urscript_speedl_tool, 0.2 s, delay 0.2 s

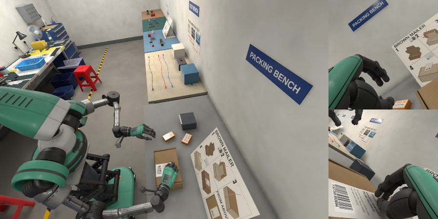R -53 867 396, 27 71 65, 27 -71 65, 0, tips 14 43 123, 24 56 126, 6 56 125, -10 40 66, -22 39 59. L -167 777 561, 74 68 -2, -68 74 0, 28, tips 15 -25 124, 24 -68 125, 6 -68 125, -10 -40 66, -22 -39 59. Base. Camera 961, -8 69 72, 99 11 0

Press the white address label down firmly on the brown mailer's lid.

speedl(in_tool([0.141, -0.054, -0.050, 0.00, 0.00, 0.00]), a=5) # right
rq_move(228) # right
set_thumb([0.007, -0.007, 0.000]) # right
set_index([0.000, 0.000, 0.000]) # right
set_middle([0.000, 0.000, 0.000]) # right
set_ring([0.000, 0.000, 0.000]) # right
set_little([0.000, 0.000, 0.000]) # right
speedl(in_tool([0.000, 0.000, 0.000, 0.00, 0.00, 0.00]), a=5) # left
rq_move(180) # left
set_thumb([0.000, 0.000, 0.000]) # left
set_index([0.000, 0.000, 0.000]) # left
set_middle([0.000, 0.000, 0.000]) # left
set_ring([0.000, 0.000, 0.000]) # left
set_little([0.000, 0.000, 0.000]) # left
set_base([0.000, 0.000, 0.00])
